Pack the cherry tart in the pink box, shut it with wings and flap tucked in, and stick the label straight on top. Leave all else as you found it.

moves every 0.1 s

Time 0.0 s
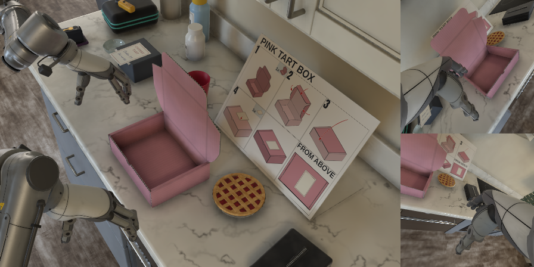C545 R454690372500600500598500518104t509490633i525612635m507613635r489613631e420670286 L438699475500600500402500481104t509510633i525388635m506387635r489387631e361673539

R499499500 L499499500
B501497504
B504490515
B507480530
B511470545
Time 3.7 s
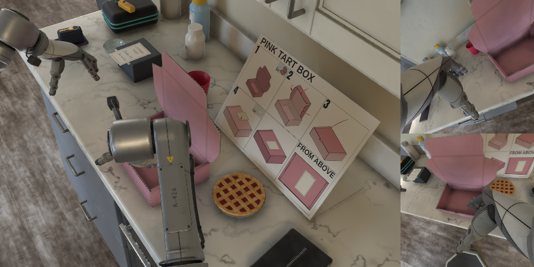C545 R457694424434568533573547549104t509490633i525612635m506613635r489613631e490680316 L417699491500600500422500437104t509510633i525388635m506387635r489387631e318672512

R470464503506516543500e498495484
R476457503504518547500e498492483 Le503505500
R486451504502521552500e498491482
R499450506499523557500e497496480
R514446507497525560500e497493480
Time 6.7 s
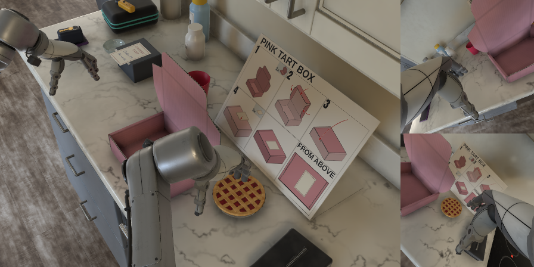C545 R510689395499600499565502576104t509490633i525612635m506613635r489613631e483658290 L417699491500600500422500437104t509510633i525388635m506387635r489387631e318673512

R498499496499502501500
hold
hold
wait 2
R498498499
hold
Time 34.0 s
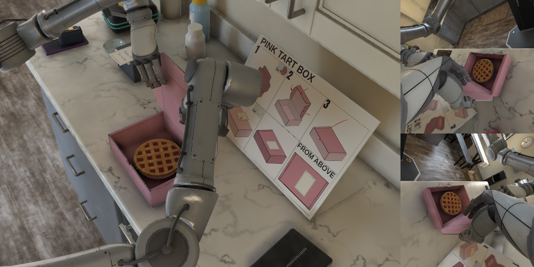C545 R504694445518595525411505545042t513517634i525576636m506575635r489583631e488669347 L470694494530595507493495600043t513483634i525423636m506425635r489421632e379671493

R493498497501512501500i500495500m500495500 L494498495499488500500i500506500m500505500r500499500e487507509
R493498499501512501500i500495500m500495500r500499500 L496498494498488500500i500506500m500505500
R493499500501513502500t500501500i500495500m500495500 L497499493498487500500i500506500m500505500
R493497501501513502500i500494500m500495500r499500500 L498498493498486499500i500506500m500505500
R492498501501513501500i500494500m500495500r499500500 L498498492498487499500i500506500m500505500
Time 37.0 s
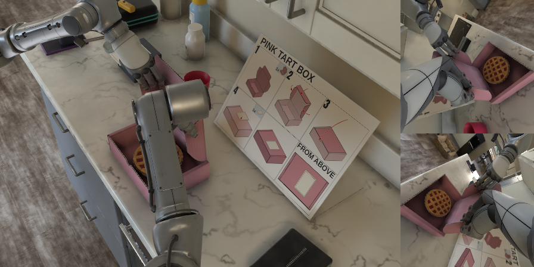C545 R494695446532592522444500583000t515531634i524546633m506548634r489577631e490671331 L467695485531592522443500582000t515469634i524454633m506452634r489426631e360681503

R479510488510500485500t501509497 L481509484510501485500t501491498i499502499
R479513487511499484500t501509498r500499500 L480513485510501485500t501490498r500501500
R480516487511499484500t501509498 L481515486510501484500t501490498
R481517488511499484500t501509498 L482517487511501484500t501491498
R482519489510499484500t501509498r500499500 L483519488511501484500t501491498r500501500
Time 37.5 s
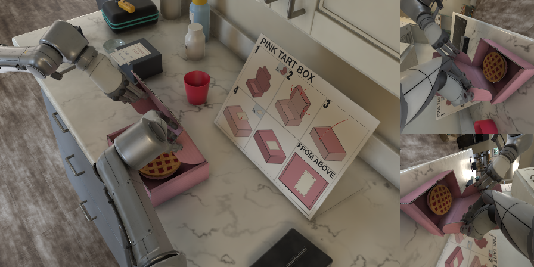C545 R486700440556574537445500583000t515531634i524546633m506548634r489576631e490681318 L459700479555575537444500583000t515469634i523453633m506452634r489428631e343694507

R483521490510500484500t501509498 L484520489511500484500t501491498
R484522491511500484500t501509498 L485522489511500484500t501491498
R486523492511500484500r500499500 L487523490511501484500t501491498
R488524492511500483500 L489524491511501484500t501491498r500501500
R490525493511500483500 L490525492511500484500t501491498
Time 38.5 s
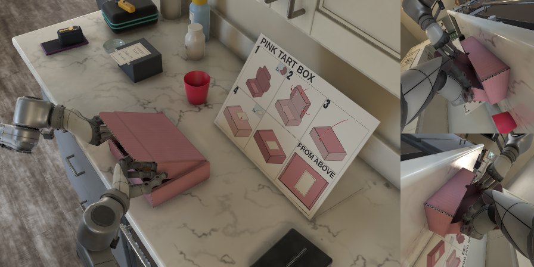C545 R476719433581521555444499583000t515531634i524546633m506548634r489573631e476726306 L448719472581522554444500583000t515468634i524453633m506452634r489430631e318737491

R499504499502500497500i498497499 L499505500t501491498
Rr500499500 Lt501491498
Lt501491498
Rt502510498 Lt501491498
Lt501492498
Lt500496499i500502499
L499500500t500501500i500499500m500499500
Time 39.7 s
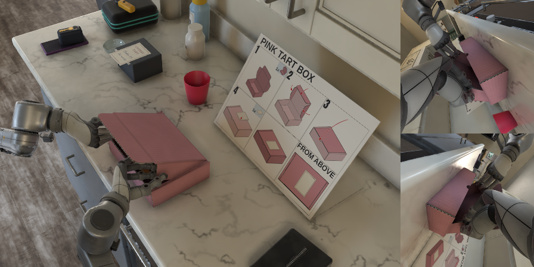C545 R476720433581519555444499583000t515531634i523546633m506548634r489572631e474729305 L447720472581520555444500583004t515471634i524451634m506450634r489428631e317740489

L483494491t499507500i501486501m500486501r500491500
L477492489500499500500t499509500i502477503m500481502r500489500
L473490490t498510500i501478501m500480501r500489500
L472488497t498510500i500483500r500489500
L473487506499499501500t498510500i500487500m500486500r500489500
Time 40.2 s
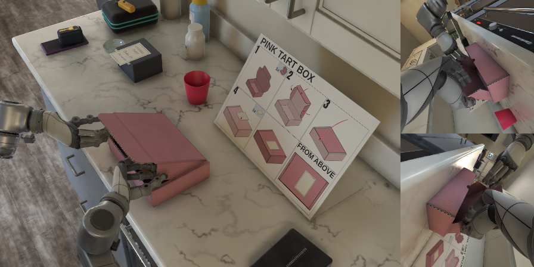C545 R476720433581519555444499583000t515531634i523546633m506548634r489572631e474729305 L436715468581520556443500582043t513484634i525424635m506426635r489412631e308739489

L477488513495496502500t498510500i500489500m500487500r500490500
L483488516492493504500t498511500i500489500m500487500r500490500e489477514
L489488517489491507500t498511500i500489500m500489500r500490500e495457527
L493488518488489508500t498511500i500489500m500489500r500490500e499437535
L495488518487488508500t498510500i500490500m500489500r499492500e500429533
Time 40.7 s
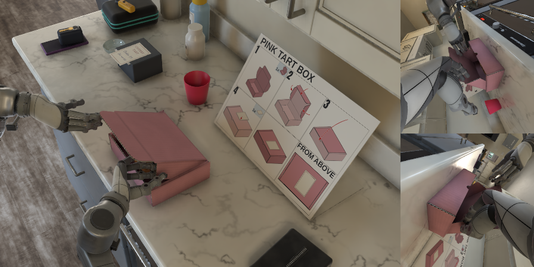C545 R475720433581519555444499583000t516532634i523547633m507549634r489572631e474729306 L427710476571536561433506574080t510502634i525405636m506406635r490393631e302721500

L495487518486488508500t499508499i500490500m500489500r498494500e501434525
L495486518486488508500t499505499i500491500m500490500r498493500e502448517
R500500498t501506498 L494487517486488509500i500490499m500490500r500496500
Rt501507498 L496488515486488509500m500492500r500499500
Rt501508498i499495498 L498488512486488508500i500496500r500502500
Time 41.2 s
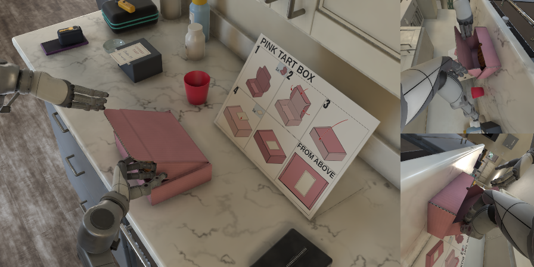C545 R476720433581519555444499583000t516532634i523547633m507549635r489572631e474729306 L424705486550560563417511555104t509511633i525389635m506389635r488385631e304695509

Rt501508498 L503489506486488508500i500498500
Rt501508498 L508489499486489508500
L512489492486489508500
L515489489486488509500
L516490488487488509500
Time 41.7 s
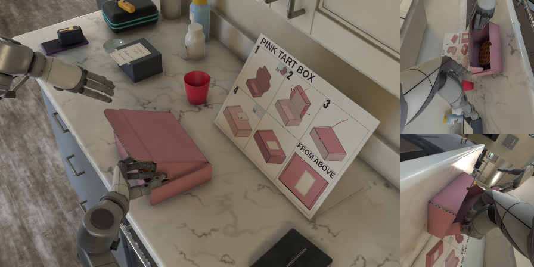C545 R476720433581519555444500583000t516532634i523547633m507549635r489572631e474729306 L428701486526581552406509533104t509510633i525387635m506387635r488387631e319687511

L515490488487488508500
L515490488486489508500
L515489489486489508500
L515490489486488508500
L515491488487488508500
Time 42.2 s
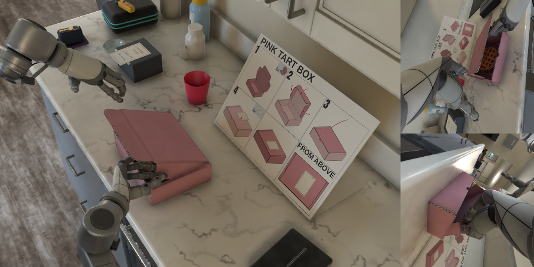C545 R476720433581519555444499583000t516532634i523547633m507549635r489572631e474729306 L435697480503594533401500511104t509510633i525387635m506387635r488387631e338681510

L517494484487488508500
L520497479487489508500
L523500473486489508500
L526503468486488507500
L527506465487488507500
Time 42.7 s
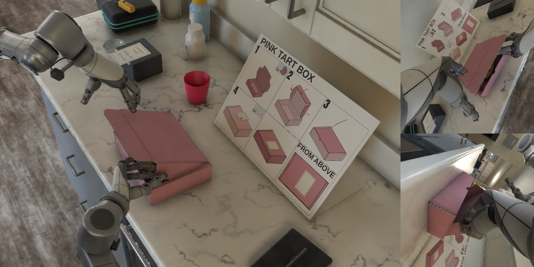C545 R476720433581519555444499583000t516532634i523547633m507549635r489572631e474729306 L445697467484598507401485492104t509510633i525387635m506387635r488387631e358678504

L527507463487489507500
L527508462488490507500
L527510462489491506500
L523509467492492504500
L517507476494495503500
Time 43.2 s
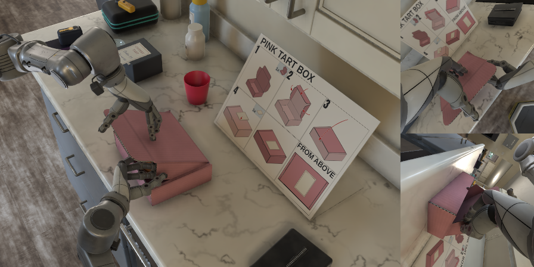C545 R476720433581519555444499583000t516532634i523547633m507549635r489572631e474729306 L459702447472595484407469479104t509510633i525387635m506387635r488387631e378680493

Rt500507498i499494497 L509503487497497501500
L502500495
hold
L498499500
hold
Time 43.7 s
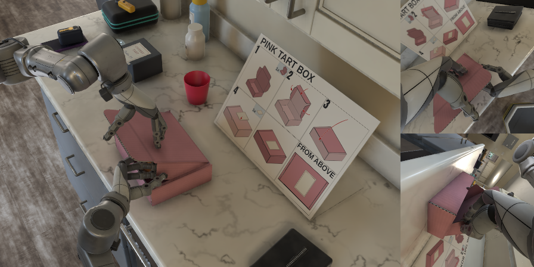C545 R476720433581519555444499583000t516532634i524547633m507549635r489572631e474729305 L461703444472594481408468478104t509510633i525387635m506387635r488387631e381680491

hold
L499499500
L499499501
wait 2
Rt500507498
Rt500503500i499497499
R498499498t500499500i500501500m500501500
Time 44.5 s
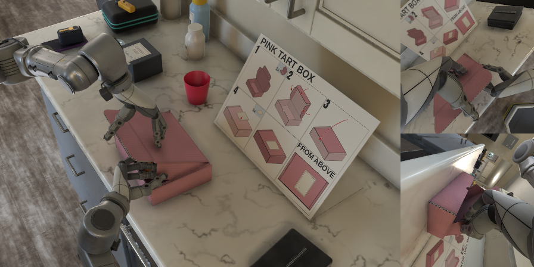C545 R476720433581519555444499583000t516532634i524548633m507549635r489572631e474729305 L461703444472594481408468478104t509510633i525387635m506387635r488387631e381680491

Rr500501500
R498499498i500502500m500501500
Rt500500499i502506502m500501500r500502500
R498498498t500499500i501503500m500502500r500502500
R497497498500502499500t499495500i501509500m500506500r500506500
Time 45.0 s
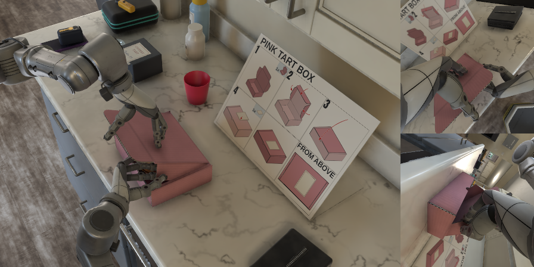C545 R475720432582519555444499583004t515530634i524548634m507551635r489575631e474729305 L462703444472594481408468478104t509510633i525387635m506387635r488387631e381680491

R494497498500504499500t499494500i503518500m500511500r500507500
R489495496500504500500t499497501i501520501m500514501r500504500
R484492492500504500500t500500501i500513502m500512501
R482490485t500502500r500498500e500499500
R484489480t500503500m500503500
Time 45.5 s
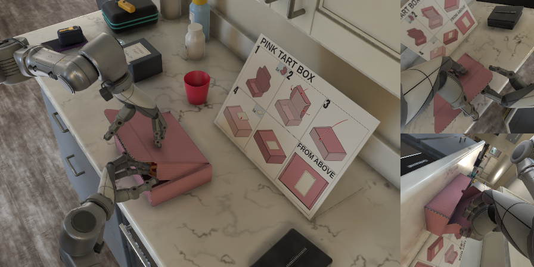C545 R469717427585518550449500586025t515527634i525569635m507568635r489579631e473730307 L461703444472594481408468478104t509510633i525387635m506387635r488387631e381680491

R494489476499501502500t500503500r500497500
R506489475498501504500t500503500
R519491481496500509500t500503500r500497500
R528493488494500513500t500503500r500497500
R535494493492501516500t500503500r500497500
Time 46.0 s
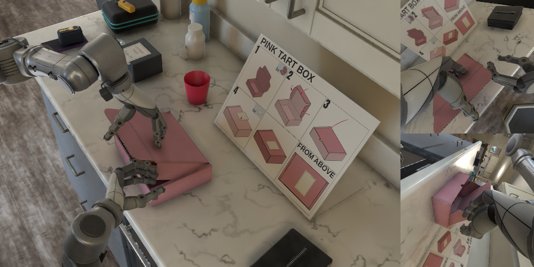C545 R475713418582531548450498586022t515531634i525569635m507568635r489575631e477718295 L462703444472594481408468478104t509510633i525387635m506387635r488387631e381680491

R537495496492501517500r500498500
R538495500492501518500r500498500
R537497505491501518500
R536498513491501519500r500498500 Lm500501500
R536500520492501519500r500498500
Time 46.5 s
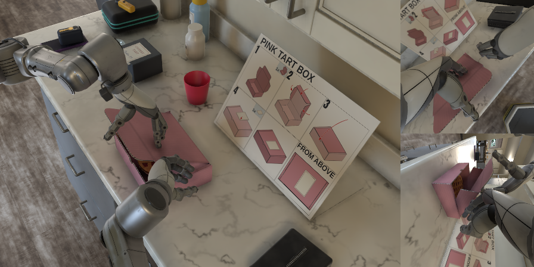C545 R497714420565565539453496588020t516533634i525569635m507568635r489572631e484694292 L462703444472594481408468478104t509510633i525387635m507387635r488387631e381680491

R535501524492501519500r500497500
R534502526492501518500
R534502528491501518500
R532503529491500518500
R527503530492500518500
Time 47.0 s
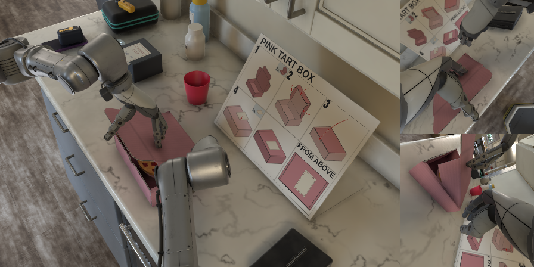C545 R515717434540588526456494589020t516533634i525569635m507568635r489569631e490681311 L462703444472594481408468478104t509510633i525387635m507387635r488387631e381680491

R520505530492501518500
R508507532491501518500
R497508534491501518500
R489509536492501518500
R486510535492501517500
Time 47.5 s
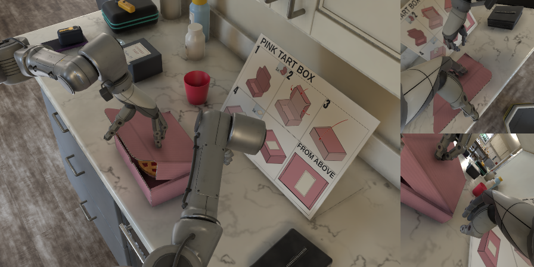C545 R515722450508599512459492591020t516533634i525569635m507568635r489569631e489680340 L462703444472594481408468478104t509510633i525387635m507387635r488387631e381680491

R484513536493501515500
R481517536494501511500
R478521535496501507500
R477523533e482507541
R480519526500500500500
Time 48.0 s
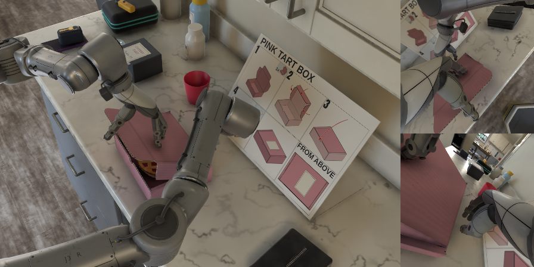C545 R505732469492600504461494592020t516533634i525569635m507568635r489569631e481683366 L462703444472594481408468478104t509510633i525387635m507387635r488387631e381680491

R486512517
R493506507
R497502501 Lm499501501
hold
hold
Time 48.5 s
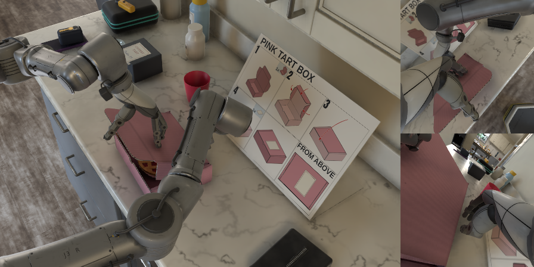C545 R503735472493600504461493592020t516533634i525569635m507568635r489569631e479685370 L461703444472594481408468478104t509510633i525387635m506387636r488387631e380680491

Lm500501500
hold
R497498498
R496498497 L499501500500502500500
R494499496 L499502500500503500500
R492499495 L500503501500504500500m500501500
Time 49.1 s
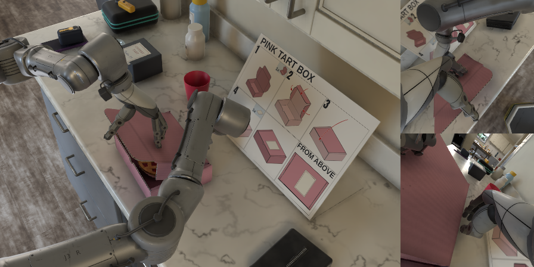C545 R502735471493600504461493592020t516533634i525569635m507568635r489569631e480685368 L462703444472594481407469480104t509510633i525387635m506388635r488387631e380680491

R492499494499500501500 L501505502500505500500
R494499495 L503505503
L505505504501502498500m500499500
L507505504503501495500
R498499499 L506504503505500492500m500499500
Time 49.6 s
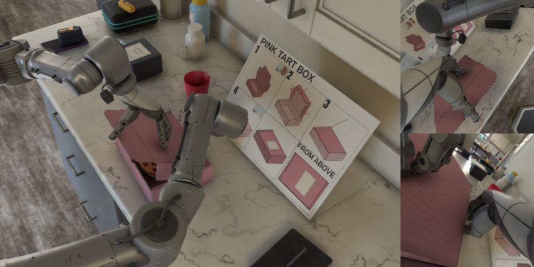C545 R500735470492600504461494592020t516533634i525569635m507568635r489569631e481685365 L464706446475595485405472484104t508512632i525387635m506388635r488387631e380682491

L503504502507500490500t500498501
L502505502507500488500t501494502
L501507502507500487500t501490503
L500509502507500487500t502487505
L500509502507501487500t502483506
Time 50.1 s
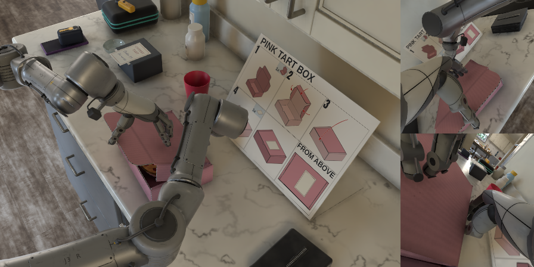C545 R500735470493600504461494592020t516533634i524569635m507568635r489569631e481685366 L466708447496600498402496481104t507523628i525387635m506388635r488387631e376687494

L501510502507501487500t503480507
Ri502499500 L502511502506501488500t503475509
L504513503505501490500t504470510
L506514504505501491500t505465512
L508514505504501492500t505460513
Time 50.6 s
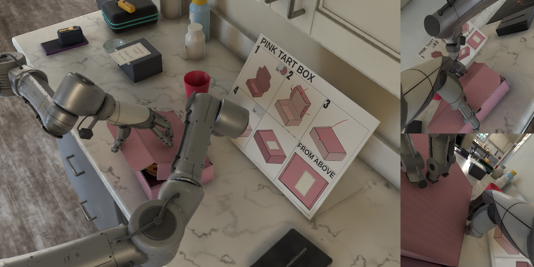C545 R500735470492600503462494592020t516532634i524569636m507568635r489569631e481685366 L468714448513599509403515481104t508515631i525387635m506388635r488387631e372694495

Ri503499500 L508514505503502493500t505461511
L505512503503502495500t504475504e494511501
L504510502502501497500t502485502i500505502e496507501
Ri500500499 L503508502501500499500t501494500i500506502
Lt500499500i500507502
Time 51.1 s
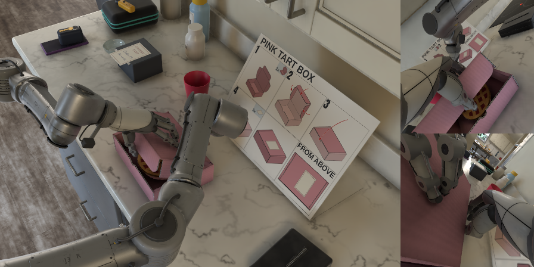C545 R500735470492600503461494592020t516532634i526568635m507568635r489569631e481685366 L471717450522597512404524483092t511494637i525384633m506387635r488387631e370699495

Lt500503499i500507502
Lt499505499i500508503
Lt499507499i500508503
Rt500500499 Lt499507499i500508503
Ri499500501 Lt499506499i500508503
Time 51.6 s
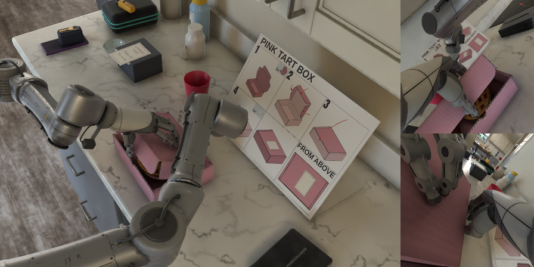C545 R500735470492600503461494592019t516533634i526568635m507568635r489569631e481685366 L471717450522597512404524483102t509505635i525386634m506387635r488387631e370699495

L500503501t500504499
Ri499501500 L502505502500499502500i500507502
Rt500504499i500498499m500499499 L504508502499498503500t500501500
Rt500506499i500497499m500498499 L506511502498498505500t500499500
Rt500508498i500496499m500498499 L507513502497498507500
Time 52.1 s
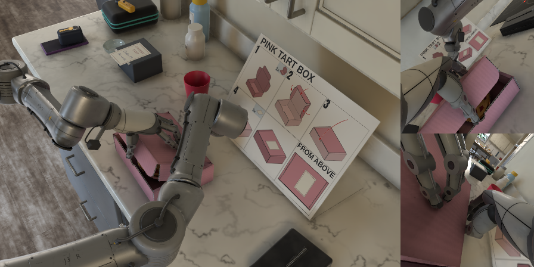C545 R500735470492600504461494592015t516536633i525567635m507567634r489569631e481686366 L473719450520597511404522480104t508516631i524390636m506387635r488387631e371700494

Rt500509498i499495499m500498500 L506511502497498508500t501493502i501504501
Rt500506499i499497499 L503508501497499508500t501492503i501502501
Rt499503499 L501509501496500508500t501490504
Rt499500500i501500500m500501500 L500511501496500509500t501490503i501501500
Rt499498501i501501501 L498509499496500509500t501490503
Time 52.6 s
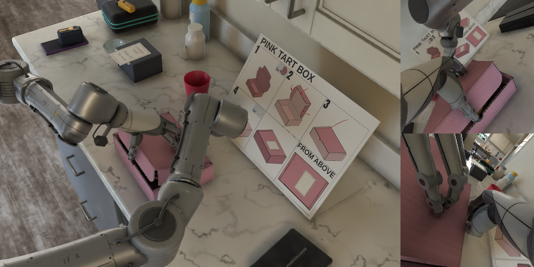C545 R500735469492600504461494592009t517540632i524565634m507566634r489569631e481686366 L473721450512599505403513478104t509512632i524387634m506387635r488387631e373699493

Rt499496502i501502501 L496509498497501509500t501491502
Rt499496501m500501500 L493507496496501510500t501492502i502505502
Ri500502501m500501501 L492506495495501511500
Rt499498500 L492505494495501510500i502508503m501505502
Ri500502500 L493503494496501509500m501507502
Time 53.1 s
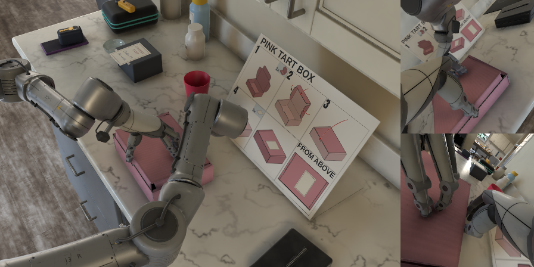C545 R500735470492600503461494592016t516535634i525567636m507568635r489569631e481686366 L470723448500600499403500478102t510505634i526389635m506383635r488387631e374697493

Rt499497501m500501500 L493504495497501507500m501509502
L495505497498500505500t499504499i499503501m501508501
Ri500501500 L496507498498500504500t499506498i499501500m501510501
L497506498i499498499
Li499495499m500508502
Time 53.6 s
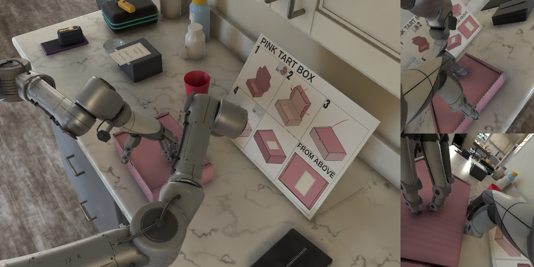C545 R500735470492600504461494592020t516533634i525569635m507569635r489569631e481685365 L469724447496600497403496478102t509509633i525395637m507385634r488387631e375697492

Li500493498m500509502
hold
hold
R500497500t501503500i500499500m500498500r500499500 L498499499t501494501i500502500m500508501r500503500
R501495501500499500500t500502500i500498500m500499500r500496500 L498493500t501490501i500506500r500506500
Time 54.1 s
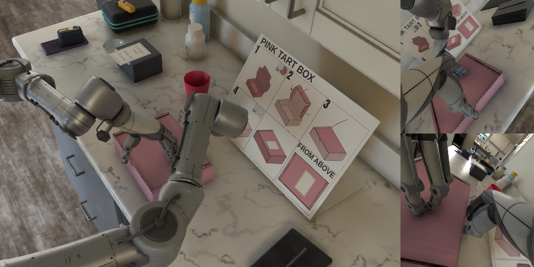C545 R500734470492600504461494592018t516534634i525568635m507568635r489568631e481685366 L469724447496600496403495478099t509506633i525390635m506391635r488389631e375697492

R503492502500498500500t501509498i500496499m500498499 L497485504499500501500t502488501i500508500m500509500r500509500
R504488502500497499500t500502500i500499500m500499500r500500501 L496479510500501499500t502489501i500509500m500508500r500510500
R503483502m500500501r500499500 L490481521500501494500t502490500i500510500m500509500r500510500
R501479501500499500500t500507497i499496499m500498499 L484487533500501490500t502490500i500510500m500510500r500510500e464502521
R499477500t500499500i500500501m500499500 L478494544500501487500t502490500i500510500m500510500r500510500
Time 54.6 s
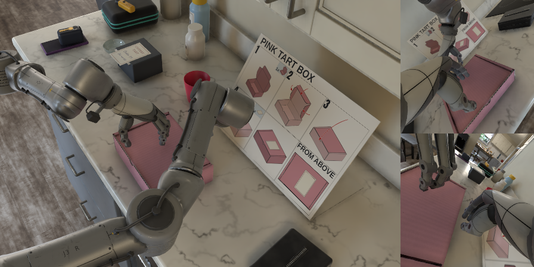C545 R502728471492600503458494590011t517539634i524565635m507566635r489565631e479681370 L466716456503600496402502479070t512490634i525405635m506403635r489404631e367695498

R497475499t500501500i500501500m500499500 L476498550500502486500t502489500i500510500m500511500r500511500
R497478497t500506499i500498499m500498500 L475500551500502485500t502490500i500511500m500511500r500511500
R498479496500502499500t501515495i499492497m500495498 L476500551500501485500t501491500i500511500m500511500r500511500
R498483494500504499500t499495501i500500501m500499500 L476501551500501485500t501492500i500511500m500510500r500510500
R497488492500506499500i501503502m500501501e506493488 L476501551500501485500t500499500i500505500m500505500r500505500
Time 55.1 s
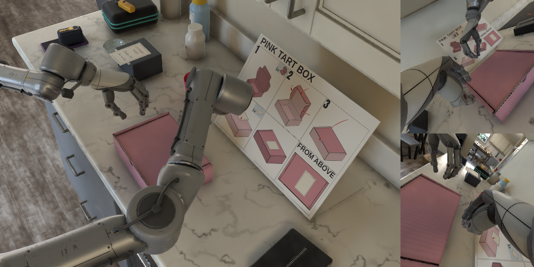C545 R501717470494600503461494592004t517543633i524563635m507563634r489565631e481676367 L454716485531595496406530483035t515474634i525424635m506422635r489423631e336703507

R497492490499507499500 L476501551500502484500t500498500i500504500m500505500r500504500
R497493489499508500500 L476501551500502484500m500501500
R496493489499508500500m500501500 L476501552500501484500t501488498i499507499m500504499r500502500
R496494488499508499500 L476501551499501484500t500499500i500501500m500502500
R496494488500508499500 L477502551499501485500t500496499i500503499m500503499
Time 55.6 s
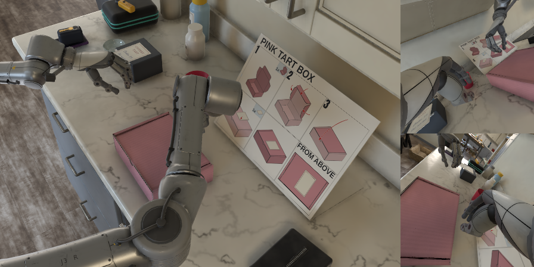C545 R500714465495600502473497596012t516536634i525565636m507565635r489565631e485673357 L444715509554584494416553485024t516468633i524429635m506427635r489426631e309706506

R497494488500508499500 L477502551500501485500t499504501i500497500m500500501
R497495489499508499500 L478503548501499485500
R497494489499507499500 L480504544501496485500i500498501
R496494489499507499500 L483508537502493486500
R497494489499508499500e502492488 L485510531503489487500m500500499
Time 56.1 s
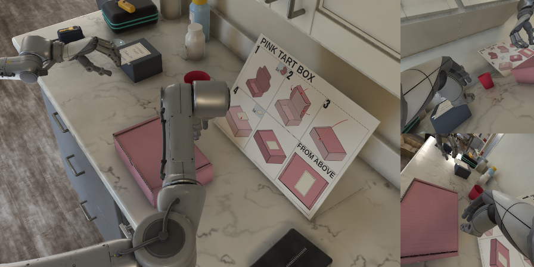C545 R498711460498600501488499599012t516536634i525565636m507565635r489565631e488671349 L433717535576565500435574483029t515472634i525426636m506427636r489426631e296704505

R497494489499508500500 L486513527503486488500
R497493489500508500500 L486514526503485488500
R497493489500507499500 L487514524504485489500
R496494490500507499500 L488514522504485490500
R497496492499505499500 L491511517503488492500
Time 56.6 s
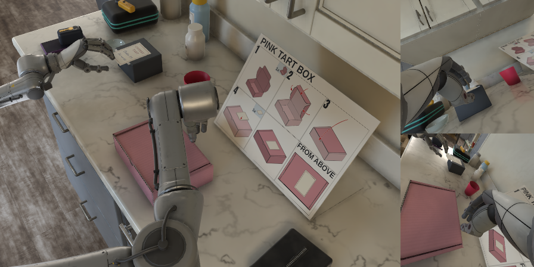C545 R497708455500600501502499600012t516536634i525565636m507565635r489565631e489667342 L426724549584549523457586474029t515472634i525427636m506427635r489426631e300738489

R498497494499504500500 L494507511501492494500
L498503504
L500501500
hold
hold
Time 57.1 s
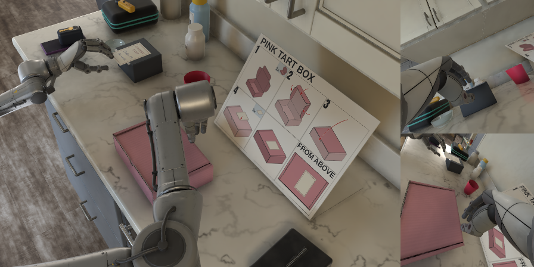C545 R497708454500600500505500600012t516536634i525565636m507565635r489565631e489666341 L425725552585546527461588473029t515472634i525427636m506427635r489426631e303744484

hold
hold
R500499498 L500498498
L501498497
hold
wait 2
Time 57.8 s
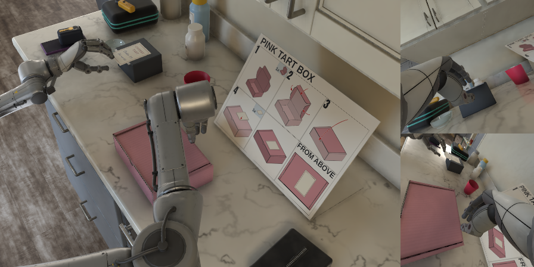C545 R497708454500600500505500600012t516536634i525565636m507565635r489565631e489666341 L426725551585546527461588473029t515472634i525427636m506427635r489426631e304745483

R500499498 L502499501t501496500i500504500m500503500r500503500
L505499503501499500500t501495500i500506500m500504500r500504500
L509499506t501495500i500506500m500504500r500504500
L512498507t501496500i500506500m500504500r500504500
L511498507t501496500i500506500m500504500r500504500
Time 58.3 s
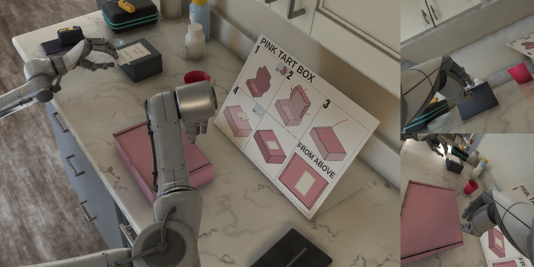C545 R497708454500600500505500600012t516536634i525565636m507565635r489565631e489666341 L430725555585546528461588473016t516466634i525435636m506432635r489431631e307744485

L509498505t501496500i500506499m500504500r500504500
L505498503t501496500i500506499m500504500r500505500
Lt501496500i500505500m500504500r500505500
Lt501496500i500504500m500504500r500505500
Lt501496500i500504500m500504500r500505500
